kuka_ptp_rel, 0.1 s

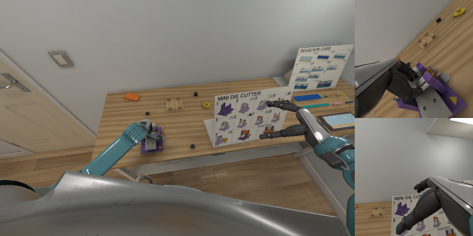R joints -20 24 24 144 56 -55 29, 367 -245 1210, 41 65 -64, 91 -22 35, 96, tips 15 -12 123, 21 106 124, 4 106 125. L joints 1 23 -29 110 -8 -73 51, 395 209 940, 1 -1 -100, -96 -26 -1, 20, tips 15 -29 124, 24 -64 125, 6 -64 125. Torso joints 506. Base. Camera 92 11 1552, 57 9 -82, 15 -99 0

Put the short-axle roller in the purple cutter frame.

L: GRIP(21.0)
L: SET_thumb({thumb_x 0.0, thumb_y 3.2, thumb_z 0.5})
L: SET_index({index_x -0.2, index_y -1.7, index_z 0.1})
L: SET_middle({middle_x 0.1, middle_y -2.2, middle_z 0.5})
